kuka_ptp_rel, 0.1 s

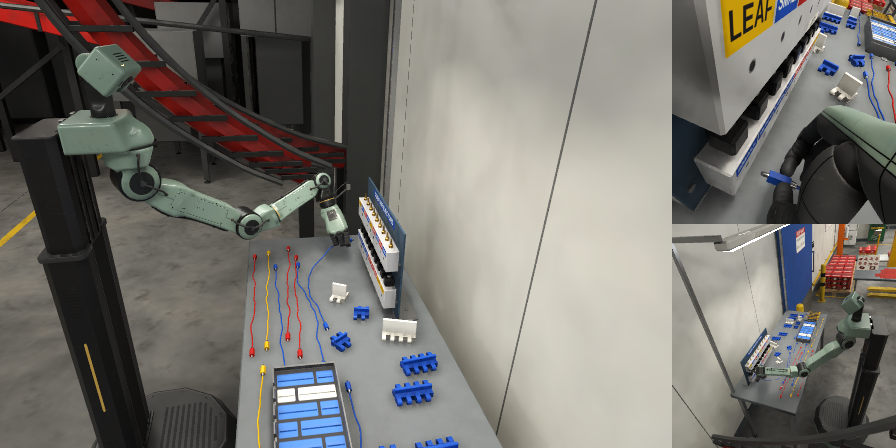R joints -26 49 61 -33 -106 117, 766 208 58, 34 16 -93, -5 -98 -19, 1, tips 22 40 129, 25 68 131, 8 53 84, -13 50 75. Torso joints 590. Base. Camera 387 -1327 885, 19 88 -43, 98 -21 1

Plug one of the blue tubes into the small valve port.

PTP_REL {A1 0.08, A2 0.82, A3 -1.61, A4 0.04, A5 0.13, A6 1.25}
GRIP(0.2)
